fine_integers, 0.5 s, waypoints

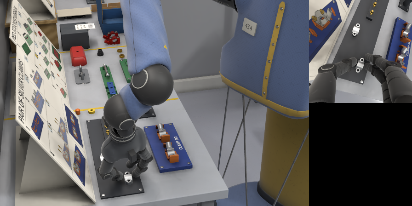R 736 93 32, -23 -35 -91, -97 14 19, 20, tips 0 -21 176, 15 21 178, -15 22 178. Base. Camera 1287 977 813, -52 -70 -49, -80 60 -2
73578,9338,3160,18233,-20218,1549,2008,0,-2108,17583,1517,2112,17789,-1517,2188,17849,0,0,0

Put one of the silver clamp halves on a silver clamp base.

73458,9326,2840,18244,-20173,1482,1355,0,-2061,17676,1517,1190,17791,-1517,1880,17725,3,2,-2
